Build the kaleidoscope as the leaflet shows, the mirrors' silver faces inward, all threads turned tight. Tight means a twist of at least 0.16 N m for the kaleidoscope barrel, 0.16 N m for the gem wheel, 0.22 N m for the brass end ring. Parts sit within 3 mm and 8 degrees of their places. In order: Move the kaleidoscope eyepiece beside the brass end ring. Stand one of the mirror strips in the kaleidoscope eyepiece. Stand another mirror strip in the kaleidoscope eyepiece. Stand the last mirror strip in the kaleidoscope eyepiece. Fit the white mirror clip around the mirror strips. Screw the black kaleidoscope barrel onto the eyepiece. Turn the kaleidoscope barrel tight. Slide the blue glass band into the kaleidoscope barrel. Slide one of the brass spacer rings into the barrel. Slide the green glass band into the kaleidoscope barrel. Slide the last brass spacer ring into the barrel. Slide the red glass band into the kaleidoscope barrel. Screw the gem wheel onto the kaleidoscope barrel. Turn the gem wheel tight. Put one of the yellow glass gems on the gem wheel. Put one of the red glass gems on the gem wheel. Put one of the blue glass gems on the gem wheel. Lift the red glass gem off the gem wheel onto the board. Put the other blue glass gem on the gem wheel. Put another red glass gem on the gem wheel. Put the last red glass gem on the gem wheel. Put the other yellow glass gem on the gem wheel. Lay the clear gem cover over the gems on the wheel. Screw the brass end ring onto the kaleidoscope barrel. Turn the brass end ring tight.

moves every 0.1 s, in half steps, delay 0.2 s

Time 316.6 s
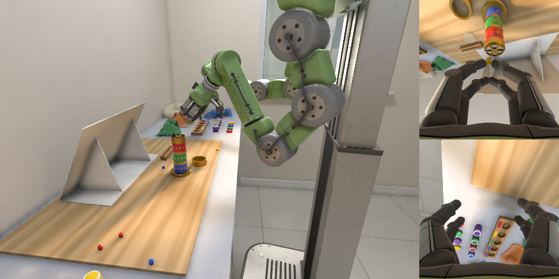C520 R493576549500600500402500480100t519442646i518559647m482558647r482442647e555535508 L478551447442576529455500411007t518511647i518487647m482494646r482506646e552562398

B497513532
B499507518
hold
hold
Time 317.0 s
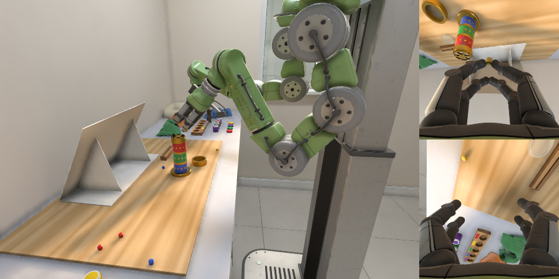C520 R482576532500600500405500470100t519442646i518559647m482558647r482442647e548535498 L477551429440576523465500406007t518511647i518487647m482494646r482506646e556562388

hold
hold
hold
hold
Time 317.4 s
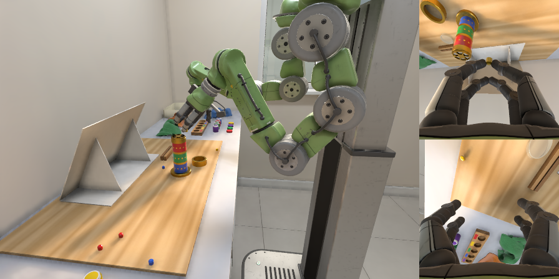C520 R482577534500600500405500470100t519442646i518559647m482558647r482442647e548535498 L477551431440577522465500406007t518511647i518487647m482494646r482506646e556562389

L496498512500494500500
L487498536499486498500
L477502562501476497500
L470506580501466497500
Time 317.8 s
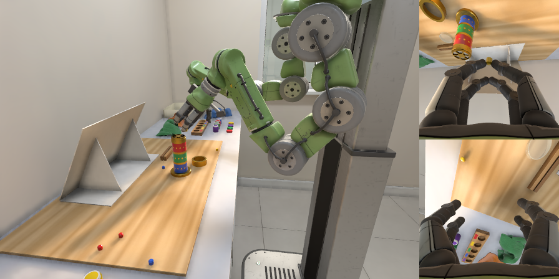C520 R482576533500600500405500470100t519442646i518559647m482558647r482442647e548535498 L475551433439577519469500405007t518511647i518487647m482494646r482506646e553561391

L466512592500460500500
L467516594501458502500
L473518578502466503500
L481520557500476504500
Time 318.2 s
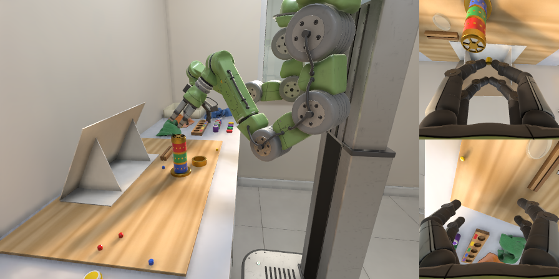C520 R482576533500600500405500470100t519442646i518559647m482558647r482442647e548536498 L468554452437578501498500400007t518511647i518487647m482494646r482506646e544557407

L489522528501488502500
L497522507503496501500
L502514496
hold
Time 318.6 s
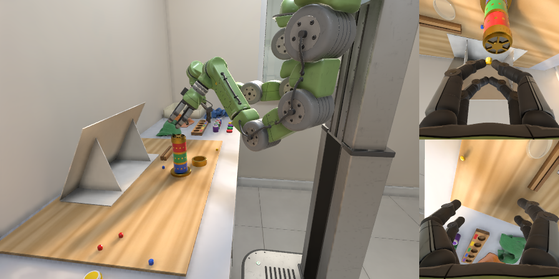C520 R482576533500600500405500470100t519442646i518559647m482558647r482442647e548535498 L465559460436577494510500400007t518511647i518487647m482494646r482506646e541557414

hold
hold
hold
hold
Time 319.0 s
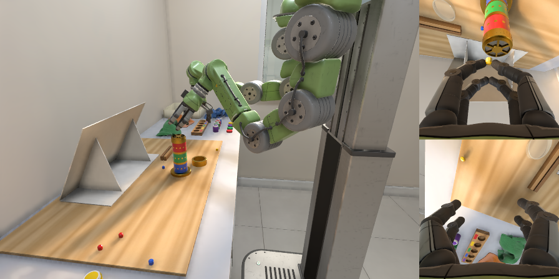C520 R482576533500600500405500470100t519442646i518559647m482558647r482442647e548535498 L465560460436577494509500400007t518511647i518487647m482494646r482506646e542557413

hold
hold
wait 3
L500508500500498500500
L500516500
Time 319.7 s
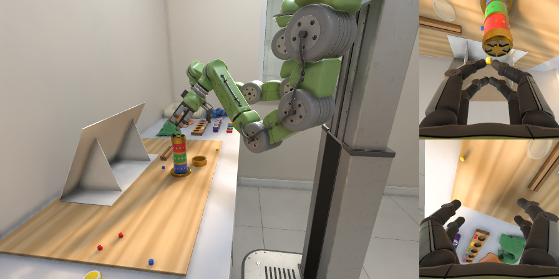C520 R482576533500600500405500470100t519442646i518559647m482558647r482442647e548535498 L465560460436577494509500400007t518511647i518487647m482494646r482506646e542557413

L502518499500498500500
L501516497
L501514497
L502510499
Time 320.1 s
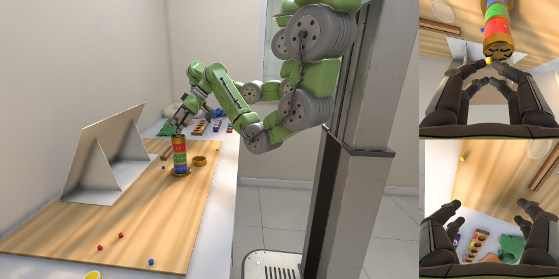C520 R482576533500600500405500470100t519442646i518559647m482558647r482442647e548535498 L465563460436577493511500401007t518511647i518487647m482494646r482506646e542558413

hold
hold
L501502497
hold
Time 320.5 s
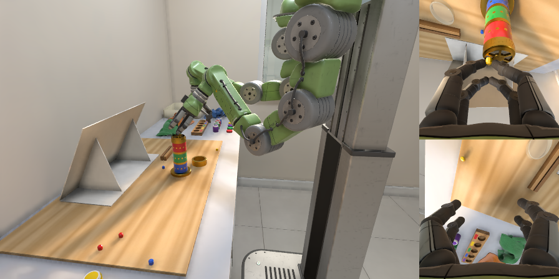C520 R482576533500600500405500470100t519442646i518559647m482558647r482442647e548535498 L465565460436577493511500401007t518511647i518487647m482494646r482506646e543559412

hold
L502502499
hold
L503502498
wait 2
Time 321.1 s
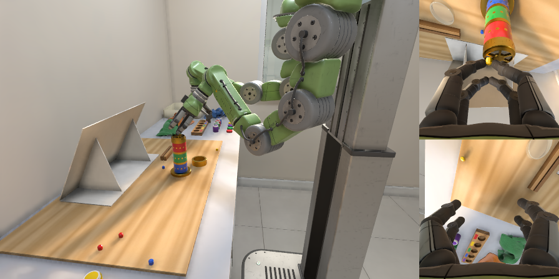C520 R482576533500600500405500470100t519442646i518559647m482558647r482442647e548535498 L465565461436577493511500401007t518511647i518487647m482494646r482506646e543559412

hold
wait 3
L502500499t501497499i500505498m500503499r500497499
Lt500499500i500501500m500501500r500499500
Lt500501500i500499500m500499500r500501500
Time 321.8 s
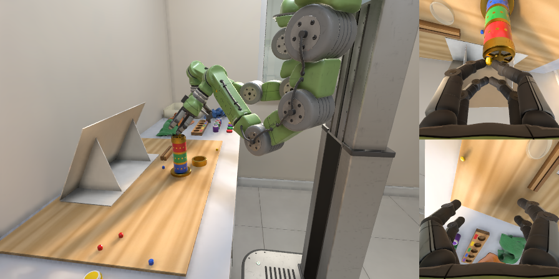C520 R482576533500600500405500470100t519442646i518559647m482558647r482442647e548535498 L465565461436577493511500401007t518511647i518487647m482494646r482506646e543559412

Lt500502500i500499500m500498500r500502500
Lt500503500i500498500m500498500r500502500
L502496496t501500500i500501500m500501500r500499500
L502484496t500506500i500496499m500494500r500506500
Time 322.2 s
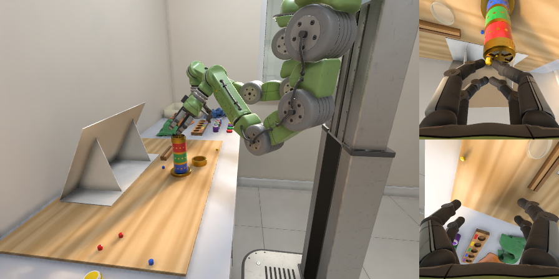C520 R482576533500600500405500470100t519442646i518559647m482558647r482442647e548535498 L465565461436577493511500401010t517512647i518485647m482492646r482508646e543559412

L500470496t501508500i500494499m500490500r500510500
L488472481504498502500t500506500i500496500
L474482462508494505500r500506500
L462492439510492505500m500497500
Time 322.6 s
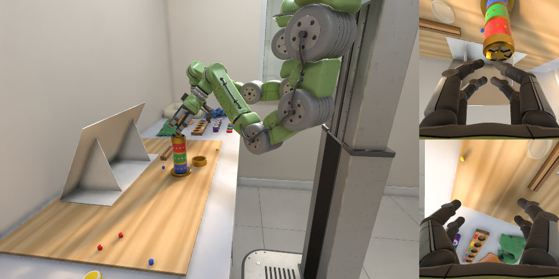C520 R482576533500600500405500470100t519442646i518559647m482558647r482442647e548535498 L464561460436577494511501401021t518519647i518481646m482485646r482514646e541557413

L454498423511492503500
L456506414511490498500
L459512412511488495500
L462518413509488492500
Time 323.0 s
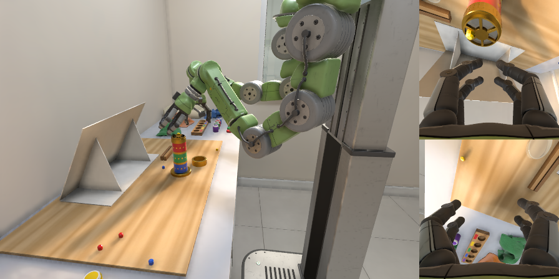C520 R482576533500600500405500470100t519442646i518559647m482558647r482442647e548535498 L455560447435576496517508402023t518520647i518481647m482481646r482518646e539560406

L466524413507488489500
L471528412506488487500
L472530411506488487500
L472532411505488485500
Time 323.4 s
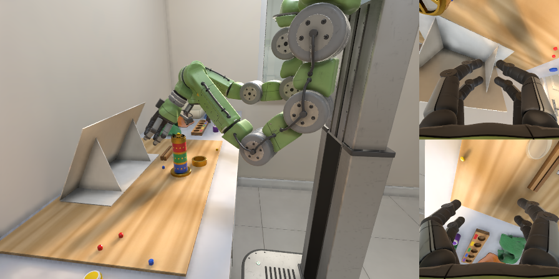C520 R482576533500600500405500470100t519442646i518559647m482558647r482442647e548535498 L447565428441581495526513404023t518520647i518481647m482481646r482518646e536561399

L475532412504486483500
L478532412504486481500
L480534411504486481500
L481534413504486481500
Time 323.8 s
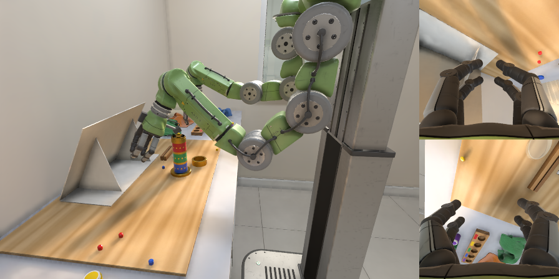C520 R482576533500600500405500470100t519442646i518559647m482558647r482442647e548535498 L441572408452588494537513408023t518520647i518481647m482481646r482518646e531560393

L482534412503486479500
L482532412503486479500
L481532410505484478500
L480532411505484478500
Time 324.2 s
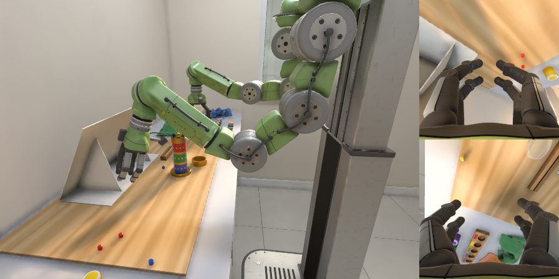C520 R482576533500600500405500470100t519442646i518559647m482558647r482442647e548535498 L437580389468594493548510413023t518520647i518481647m482481646r482518646e524557387

L479530410505484478500
L477528411505484478500
L476524413508484479500
L476520421509484480500
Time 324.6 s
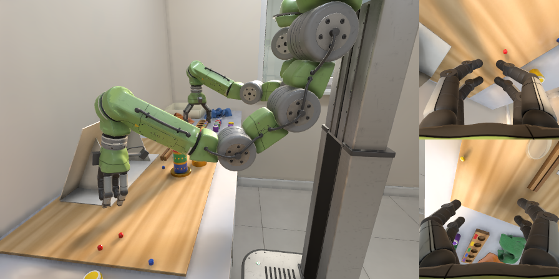C520 R482576533500600500405500470100t519442646i518559647m482558647r482442647e548535498 L432588369485599494559504420023t518520647i518481647m482481646r482518646e512551379

L478516436508486486500
L487516464505492492500
L496518486501496497500
L501510497
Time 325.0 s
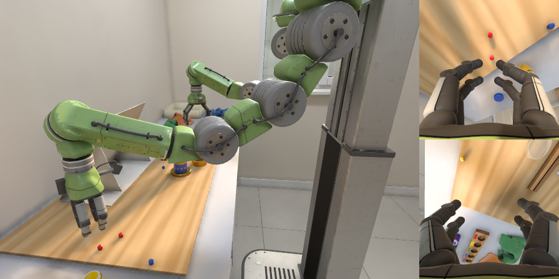C520 R482576533500600500405500470100t519442646i518559647m482558647r482442647e548535498 L427593354500600500568500427023t518520647i518481647m482481646r482518646e502542370

L503502501
hold
hold
hold
